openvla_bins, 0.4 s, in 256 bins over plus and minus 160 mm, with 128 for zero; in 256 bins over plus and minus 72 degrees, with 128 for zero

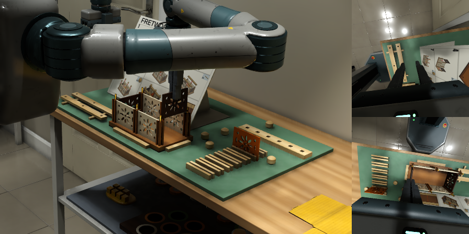R -2 -64 1663, -4 92 38, -68 -31 67, 3. L -252 -200 1975, -5 92 38, 74 -22 63, 38. Camera 747, 5 -92 -38

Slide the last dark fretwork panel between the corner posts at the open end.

127 159 140 128 128 128 0 128 128 128 128 128 128 76
